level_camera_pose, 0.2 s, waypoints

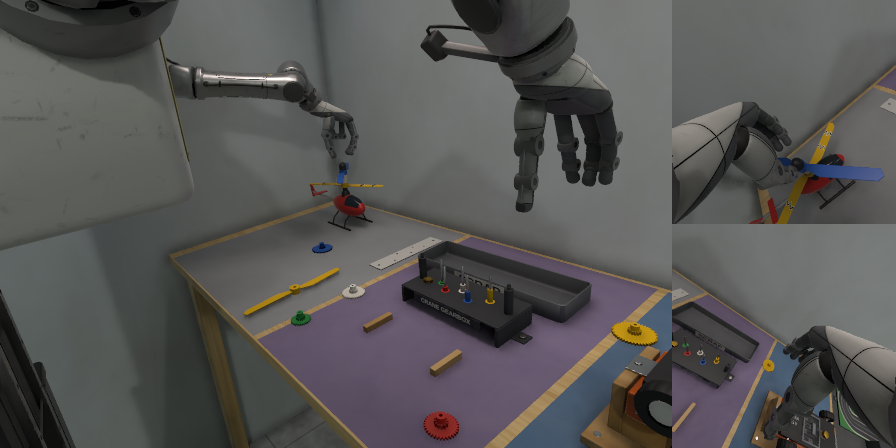R 226 151 464, 0 100 0, 83 0 56, 104, tips 9 -10 133, 25 112 135, 7 113 135, -11 113 131. L -10 213 1168, 0 100 0, -88 0 -47, 32, tips 15 -27 134, 25 -75 135, 7 -75 135, -10 -43 71. Base. Camera 424, -4 34 94, 99 12 0
R557538366500600500583500556104t500500500i500500500m500500500r500500500 L497553542500600500412500453032t500500500i500500500m500500500r500500500 B500500500

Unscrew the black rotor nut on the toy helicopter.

L497557542500600500412500453032t500501499
